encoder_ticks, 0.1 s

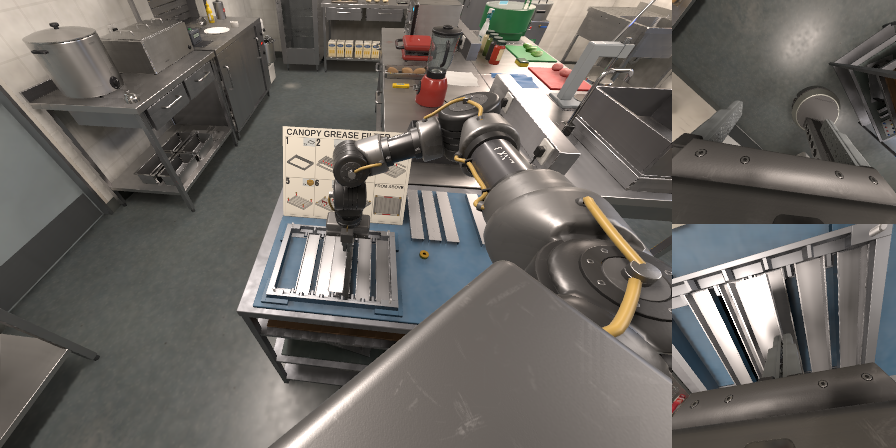R joints 85 46 -108 104 -69 -10 8, 479 -340 83, 2 -2 -100, -66 -75 0, 1. L joints -28 125 23 116 -67 22 136, 418 475 326, 0 0 -100, 0 -100 0, 110. Torso joints 907. Base. Head -35 48. Camera 115 -45 701, 55 -38 -74, -57 -82 0
3010,2574,814,3227,1259,1931,2138,1,1725,3465,2313,3367,1281,2303,3592,110,907,0,0,2048,1649,2594

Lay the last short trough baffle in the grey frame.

3012,2479,822,3135,1254,1959,2143,0,1726,3464,2313,3368,1280,2304,3592,110,906,0,0,2048,1650,2594
